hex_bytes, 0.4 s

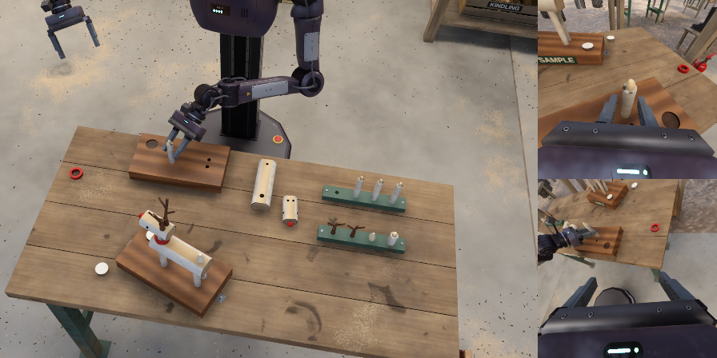R -528 1286 1323, 36 73 -58, -93 31 -19, 110. L -226 1447 1052, -52 54 -66, -78 0 62, 35. Base. Camera 1547, 5 83 55, 100 -6 0

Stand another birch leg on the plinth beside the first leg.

8008008008008008000008057F0716800800800AD9800800800
